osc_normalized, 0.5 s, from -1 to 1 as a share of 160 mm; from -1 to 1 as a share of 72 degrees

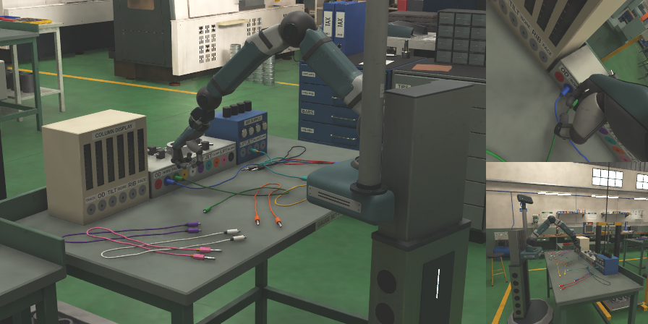R 605 220 87, -20 -11 -97, 90 38 -22, 9, tips 17 30 106, 18 64 108, 6 44 74. Base. Camera -1196 1536 767, 73 -62 -28, -65 -76 0

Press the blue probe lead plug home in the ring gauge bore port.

[-0.033, 0.061, 0.002, -0.174, -0.103, 0.466, 0.81, 0.000, 0.000, 0.000, 0.000, 0.000, 0.000, 0.000, 0.000, 0.000, 0.000, 0.000, 0.000]
